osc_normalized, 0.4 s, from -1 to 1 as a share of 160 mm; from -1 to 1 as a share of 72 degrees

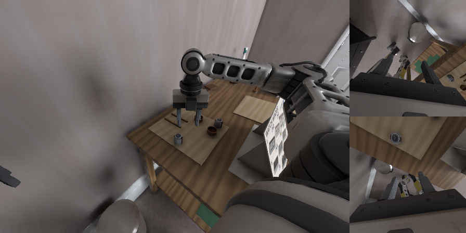R 363 -295 1019, -5 4 -100, -58 -81 0, 54. L 345 163 1086, 0 0 -100, 64 -76 0, 75. Base. Head -36 38. Camera 110 -51 1318, 64 -46 -61, -59 -81 0

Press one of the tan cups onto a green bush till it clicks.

[0.066, -0.515, -0.261, 0.019, 0.032, 0.036, -0.15, 0.000, 0.000, 0.000, 0.000, 0.000, 0.000, -0.37, 0.000, 0.000, 0.000, 0.000, 0.000]
